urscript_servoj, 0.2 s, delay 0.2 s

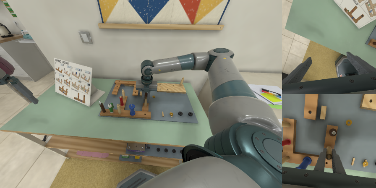R joints 95 55 -102 120 -91 82 -84, 515 -285 81, 0 0 -100, -53 -85 0, 19. L joints 108 49 -96 91 102 -97 43, 631 336 252, 0 0 -100, 0 -100 0, 128. Torso joints 655. Base. Head -28 43. Camera 125 -39 585, 64 -34 -69, -47 -88 0
servoj([1.6643, 0.9601, -1.7805, 2.0933, -1.5923, 1.4289, -1.4574]) # right
rq_move(218) # right
servoj([1.8883, 0.8476, -1.6803, 1.5935, 1.7840, -1.6949, 0.7487]) # left
rq_move(0) # left
set_torso([0.655])
set_base([0.000, 0.000, 0.0000])
set_head([-0.4880, 0.7562])

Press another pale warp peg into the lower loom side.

servoj([1.6352, 0.9596, -1.7887, 2.0845, -1.6174, 1.4064, -1.4619]) # right
rq_move(255) # right
servoj([1.8869, 0.8433, -1.6809, 1.5862, 1.7840, -1.6954, 0.7455]) # left
set_base([0.000, 0.000, 0.0005])
